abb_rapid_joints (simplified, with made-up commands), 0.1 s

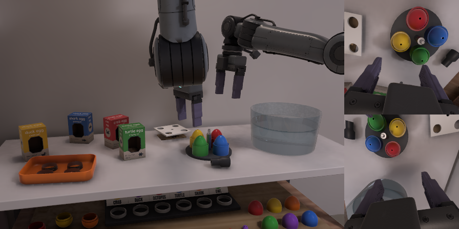R joints 1 -4 -28 102 7 -104 -86, 390 -35 180, -2 8 -100, 96 29 0, 76. L joints -12 -3 -12 105 -23 -92 -39, 346 107 109, 2 -8 -100, -95 -30 0, 76. Torso joints 698. Base. Camera -573 366 371, 95 -21 -25, -22 -98 0
T_ROB_R: MoveAbsJ [1.2,-4.2,-27.9,102.1,7.3,-104.1,-86.1], v10, fine, tool0;
T_ROB_R: g_MoveTo 76.3;
T_ROB_L: MoveAbsJ [-12.2,-2.5,-12.0,105.0,-22.6,-91.5,-39.0], v10, fine, tool0;
T_ROB_L: g_MoveTo 76.3;
Set_torso [698.1];
Set_base [0.0,0.0,0.0];

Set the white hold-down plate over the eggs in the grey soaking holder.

T_ROB_R: MoveAbsJ [1.3,-4.2,-27.9,102.1,7.3,-104.2,-86.1], v300, fine, tool0;
T_ROB_L: MoveAbsJ [-12.2,-2.7,-11.8,105.0,-22.6,-91.6,-39.1], v300, fine, tool0;
Set_base [43.4,30.5,0.0];
